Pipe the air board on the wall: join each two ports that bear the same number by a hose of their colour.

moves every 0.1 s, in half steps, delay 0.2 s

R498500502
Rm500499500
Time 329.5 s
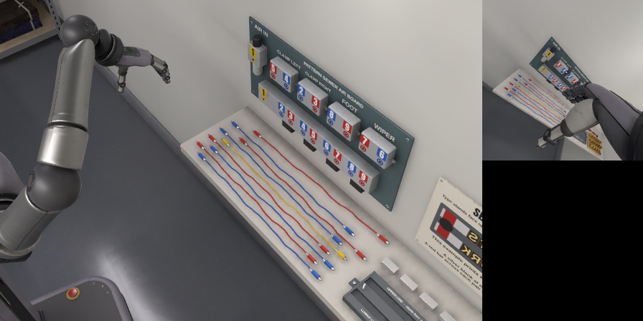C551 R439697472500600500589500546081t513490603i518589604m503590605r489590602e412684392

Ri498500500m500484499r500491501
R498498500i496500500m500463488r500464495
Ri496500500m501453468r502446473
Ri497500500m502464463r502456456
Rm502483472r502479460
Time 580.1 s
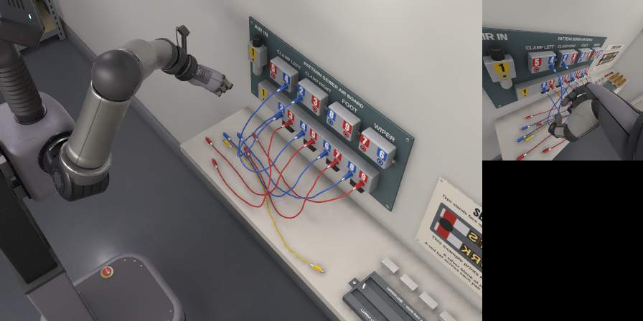C551 R475738511513586549592507462010t514523590i514555592m506537562r491534555e439659435

R460600513502456487500
R473604509503454491500
R485606505504454497500
R494602499504454499500
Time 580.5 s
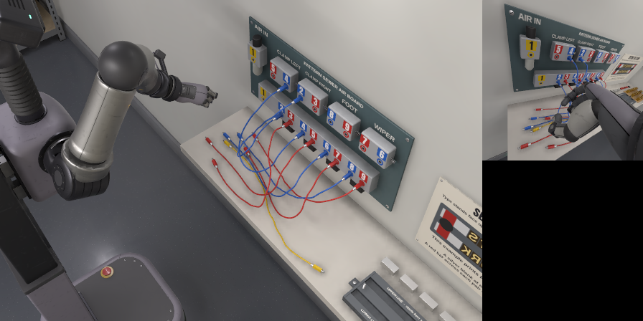C551 R465752514511585551599496484010t514523590i514555592m506537562r491534555e441662445

R501596494502454502500
R508590488500454502500
R513586483501454504500
R520584476499454504500
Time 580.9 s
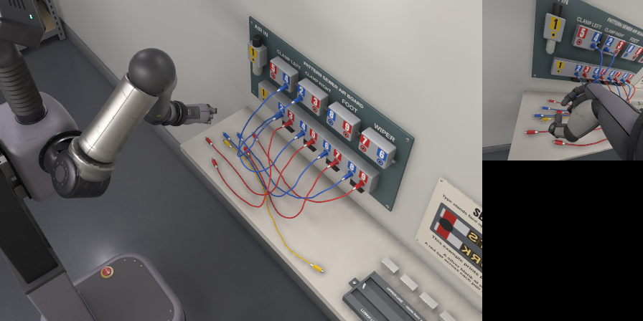C551 R463770514498584554599495511010t514523590i514555592m506537562r491534555e453673450

R525584469499454504500
R530582462496454503500
R532580460496456501500
R533576456498464500500
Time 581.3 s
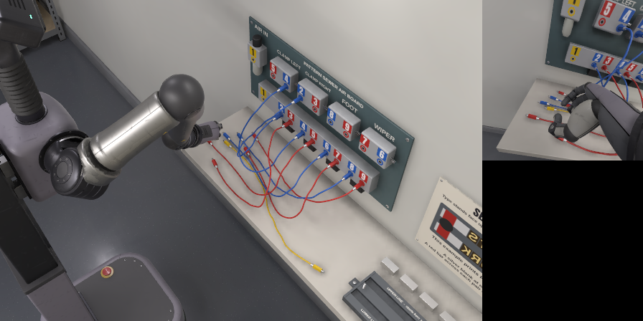C551 R465785510481584551593498537010t514523590i514555592m506537562r491534555e466686444

R533572456498472500500
R530558460498484500500
R521542470
R511522484
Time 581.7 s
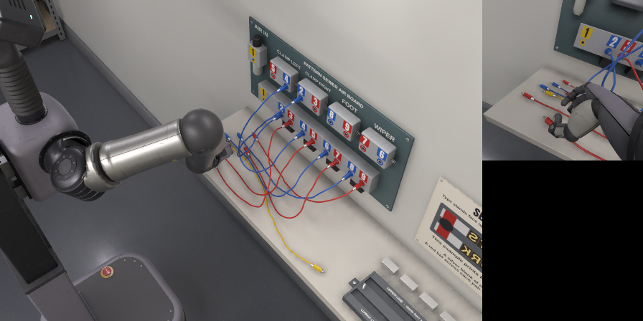C551 R471799503470584544582500557010t514523590i514555592m506537562r491534555e474699433

hold
hold
hold
R490510514
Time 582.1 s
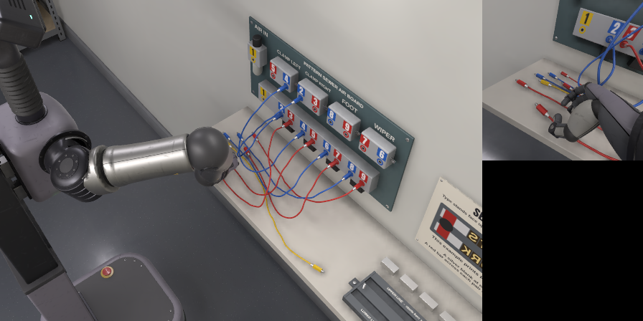C551 R474804499468585543580500559010t514523590i514555592m506537562r491534555e476704429

R483522527
R476532539
R476536539
R483534527
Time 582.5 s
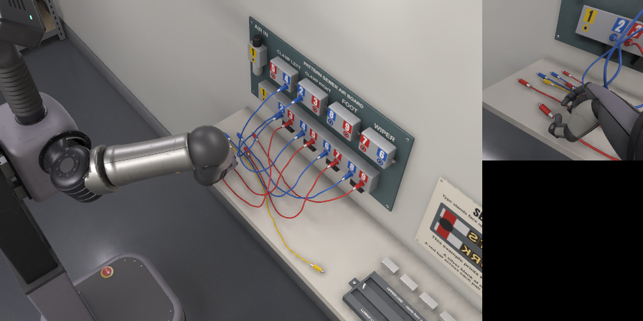C551 R472807501468585543580500559010t514523590i514555592m506537562r491534555e476706431

R490530514
R495520505
hold
hold
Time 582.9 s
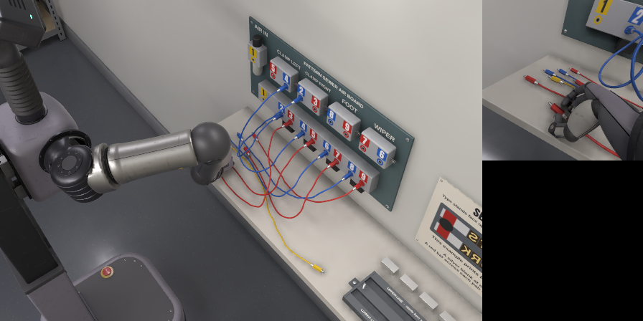C551 R470813505468585543580500559010t514523590i514555592m506537562r491534555e476711438

R498500500t501503500i501496500
Ri501495500
hold
Rt500503500i500495500
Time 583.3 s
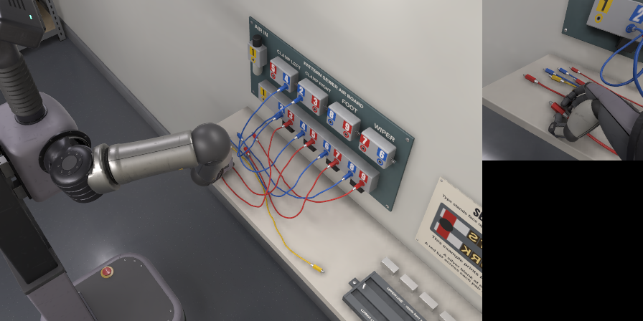C551 R470813506468585543580500559007t515525590i515552592m506537562r491534555e476712439

Ri500495500
Ri500495500
Rt500502499i501497498
Rt501511494i502490493m500500498r500500498
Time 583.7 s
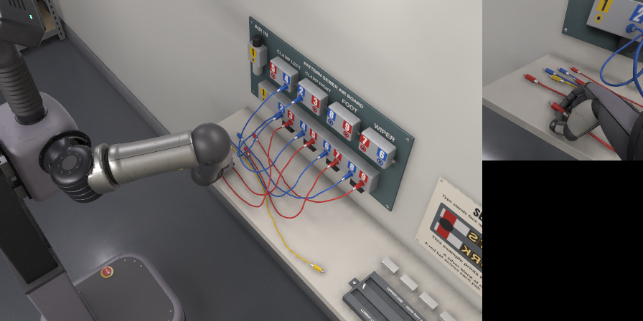C551 R470813506469585543580500559003t515527590i515548592m506537562r491534555e476712438

Rt502519489i504484487m500500497
Rt502515492i502486491r500500497
Rt501510496i500490495m500500497
Rr500500498
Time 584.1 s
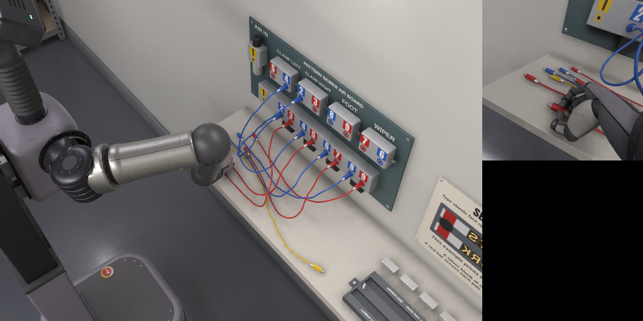C551 R470813505468585543580500559001t514528589i516547591m506537560r491534553e476712438

R498498500m500500497r500500498
R498488500r500500498
R500474502
R503460506t502510495m500500498r500501498
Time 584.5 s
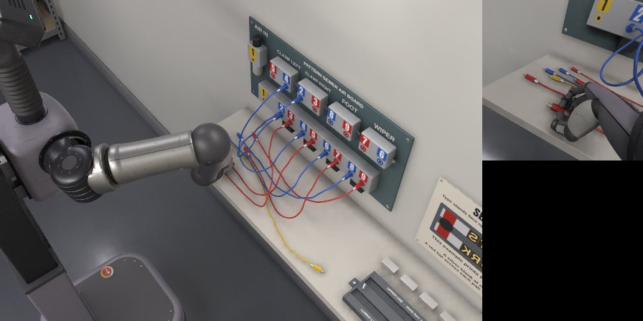C551 R470813505468585543580500559001t514528590i517546591m506537557r491534551e476712438

R508454509
R505466507
Rm500500498r500501498
hold
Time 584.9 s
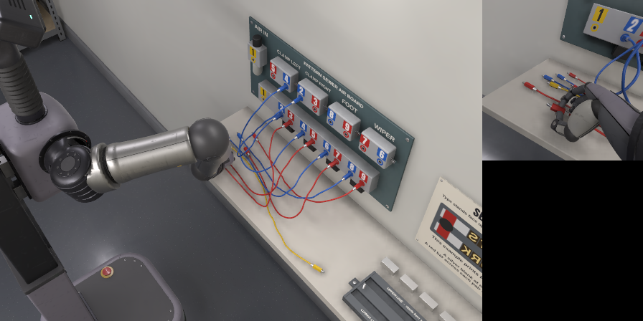C551 R471806506468585543580500559001t514528590i518546591m506537555r491535549e475706437

hold
R497490496500502500500
R495478493498506500500
R494464487498516502500
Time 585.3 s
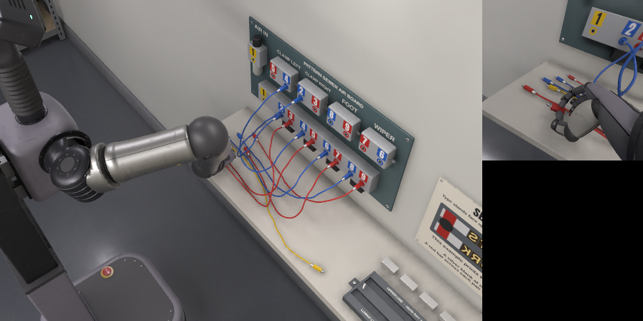C551 R471806506468585543580500559001t514528590i518546591m506537553r491536547e475705437

R491454483499526504500
R493450481497536507500
R494448479497542509500
R496448478495544509500
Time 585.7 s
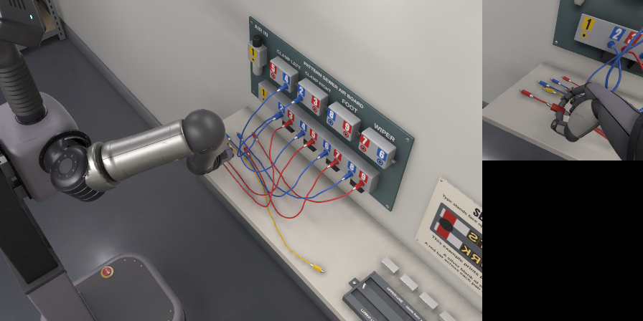C551 R470800504471584545586502551001t514528590i518546591m506537553r491536547e474700437

R498448476495546509500
R500448478495546509500
R502448477497546509500
R504448477497546509500
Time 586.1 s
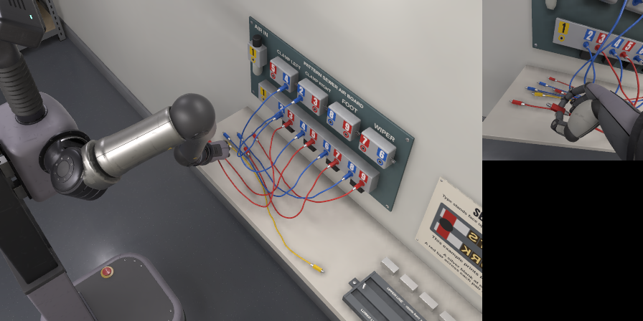C551 R470791500479584550596508527001t514528590i518546591m506537553r491536547e469690438

R506448477497546509500
R506448477495546509500
R508448478495546509500
R510448478495546509500e449444499
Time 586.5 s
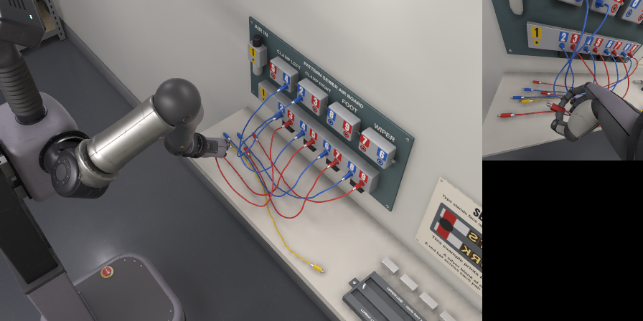C551 R472782496489584553599513500001t514528590i518546591m506537553r491536547e463680438

R512450478497548509500e449448499
R515450479498546511500
R517452479498546511500
R519452480495546509500
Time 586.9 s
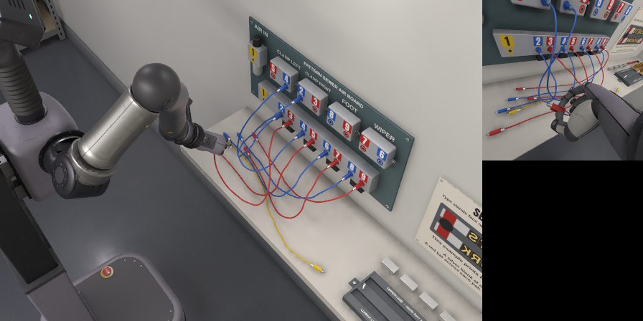C551 R474774492499585553594518473001t514528590i518546591m506537553r491536547e455670438

R521452480495546509500
R523454482495546509500
R525454481497546509500
R525458483497546509500
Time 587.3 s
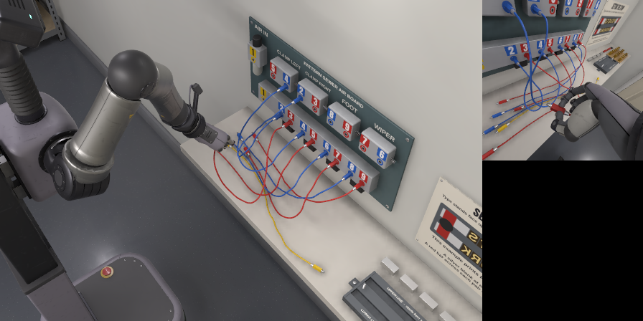C551 R478766489508586551583523448001t514528590i518546591m506537553r491536547e445662439

R527458483497546509500
R532460484496546511500
R536458486498544511500
R546456486497538509500
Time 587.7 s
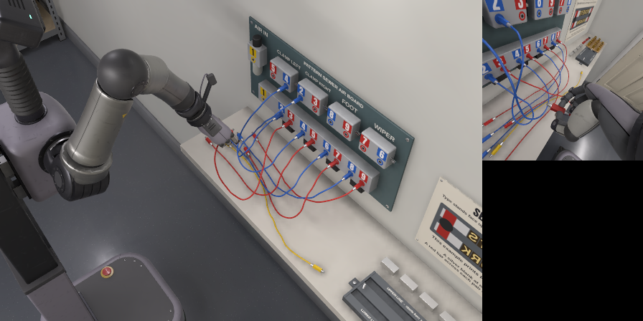C551 R483759485517587546564525428001t514528590i518546591m506537553r491536547e441660437

R558454486497528507500
R579454488498518502500
R598456491
R613466498
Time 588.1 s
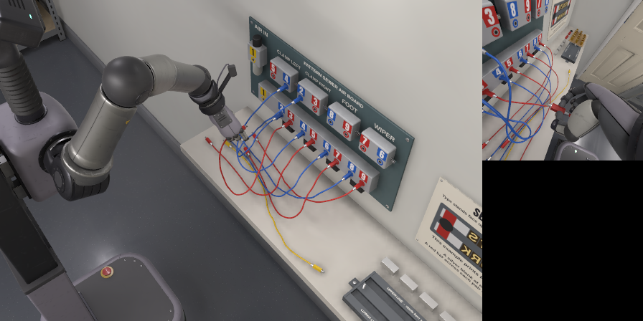C551 R492751483522589541546527416001t514528590i518546591m506537553r491536547e444661433

R621478507t503511494i500489493m500501499r500501500
R621492517t503514493i501487492
R614502523t503516491i501485490
R589506523t504518490i503484488
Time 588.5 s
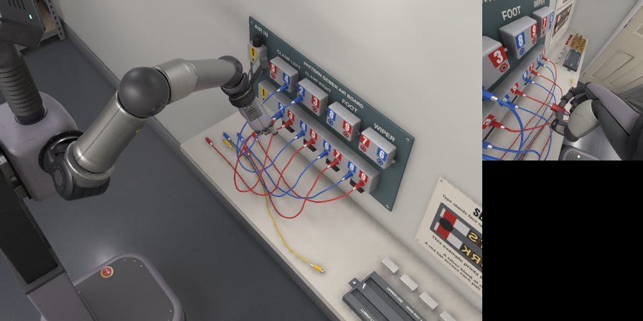C551 R511746482522589540544527415001t514528590i517546591m506538553r491536547e450665431

R562508518t504520488i504482486
R532504511t504521486i505481484
R513500506
Rt503517490i504484488r500500499
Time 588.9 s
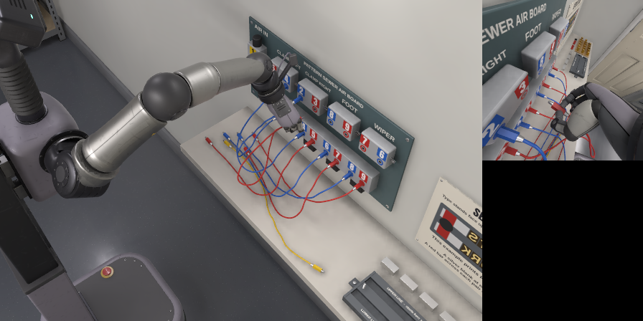C551 R526747486522589540544527414000t515529590i516546591m506538552r491537547e459674435

Rt502512493i503488492m500500499
Rt501508496i502491495
hold
Rm500500501
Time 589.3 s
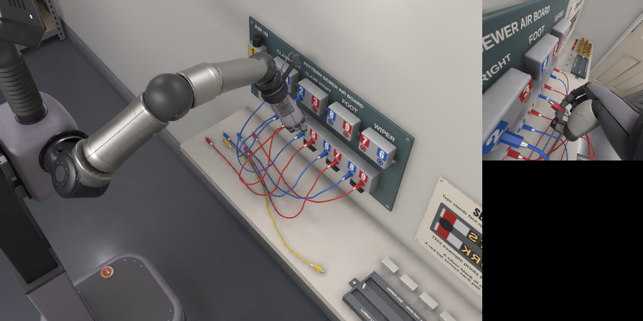C551 R528747486523589540544527415000t515529590i516546591m506538552r491537546e460675436

R501500506498494502500
R511502514499488504500
R518504519497480507500
R522504522497476507500
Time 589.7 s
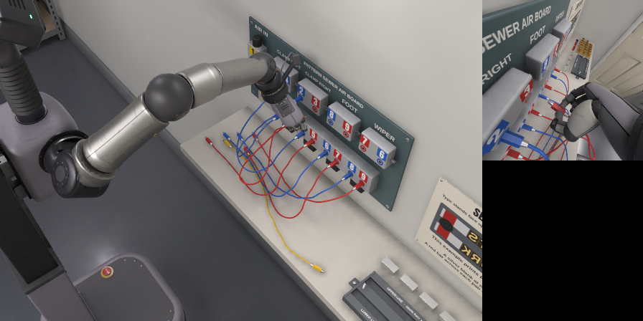C551 R528747486521589540546527415001t515528590i516546591m506538552r491536546e460675436

R518502519497480505500
hold
R501498506500496500500
hold
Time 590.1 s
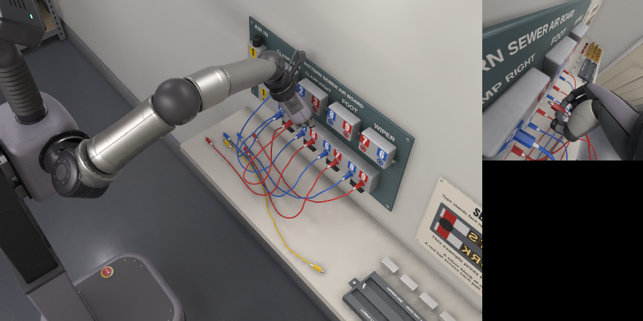C551 R531748490513590541554528421001t515528590i516546591m506538552r491536546e463679438

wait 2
R503496504
R507496507500502498500
R510496510495502493500
R510496512488502488500t500510495i502491494r500500501
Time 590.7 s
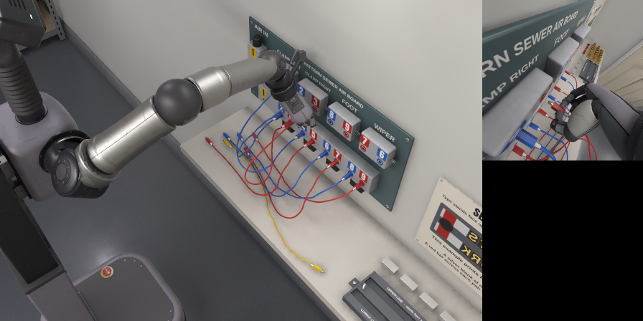C551 R532748490513590541555528421001t515528590i516546591m506538552r491536546e463680438

R508496511478500481500
R506496509472500477500e478496559
R504494510467500471500t501510495i502490493
R504494511466500469500t503513494i503488492
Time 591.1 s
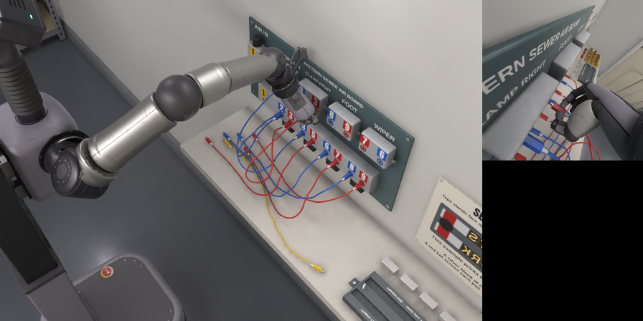C551 R534748491520592534556517419001t513529589i516546591m506538552r491536547e462680445

R502496512470500471500t503515492i503486490
R502498510475500476500t504517491i503484488
Rt504518490i504482487
Rt505520488i504481485
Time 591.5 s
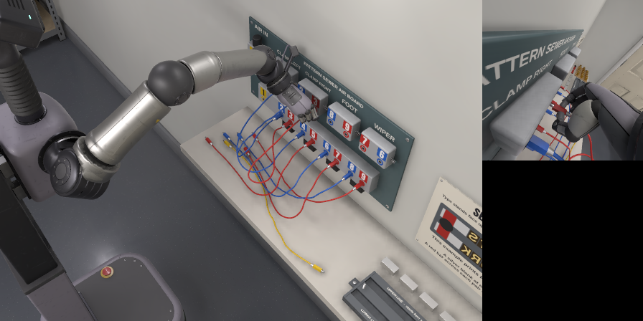C551 R535748491533593518557495418000t512529589i516546591m506538552r491537547e458680453

R501498508
hold
hold
hold
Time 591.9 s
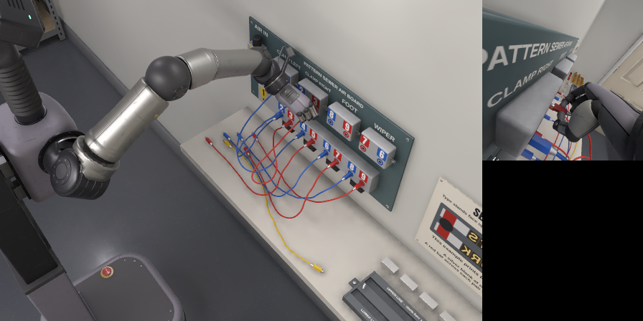C551 R535748491539591512556487418000t511530589i516546591m506538552r491537547e457680456

hold
hold
hold
hold
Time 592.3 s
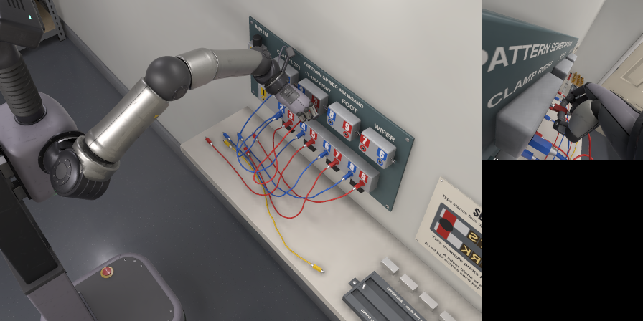C551 R535747491539591512556487418000t511530589i516546591m506538552r491537547e457680456

hold
hold
hold
hold
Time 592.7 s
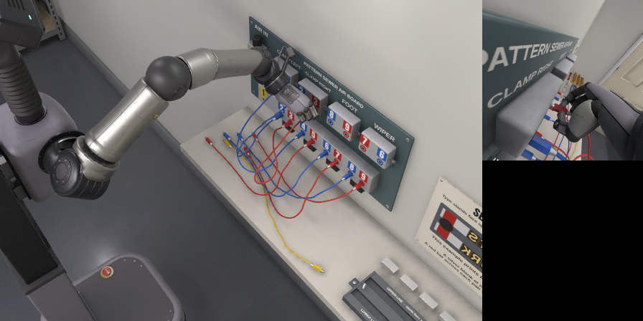C551 R535747491539591512556487418000t511531589i516546591m506538552r491537547e457680456

hold
hold
hold
hold
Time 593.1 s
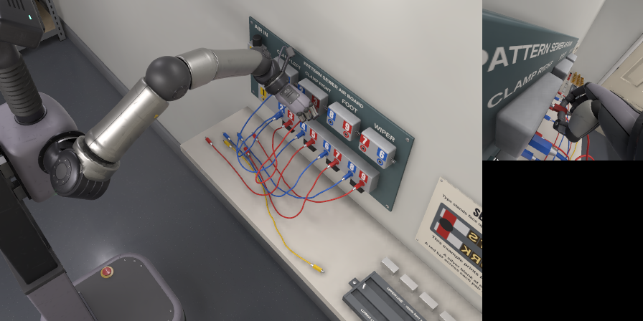C551 R535747491539591512556487418000t511531589i516546591m506538552r491537547e457680456

R502498510509498503500
R504498513517498507500
R504496513527498514500
R505496515532498519500
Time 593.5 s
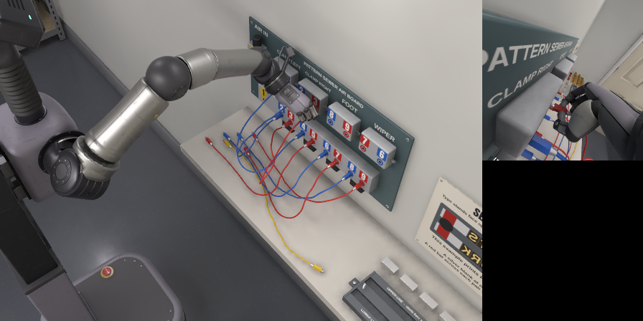C551 R535748491539591512556487418000t511531589i516546591m506538552r491537547e457680456

R505496515536498522500
R505494515536498522500t508518489
R503494516532498521500
R503494516527498517500
